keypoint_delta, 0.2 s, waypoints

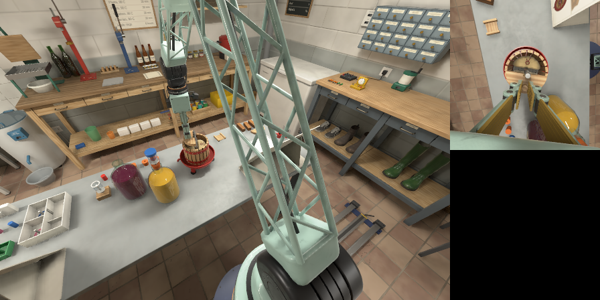R -204 568 715, 1 100 -1, 25 -1 -97, 16. Camera 1588, 0 70 72, 100 0 0

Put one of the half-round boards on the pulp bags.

R501524498502500487494500517
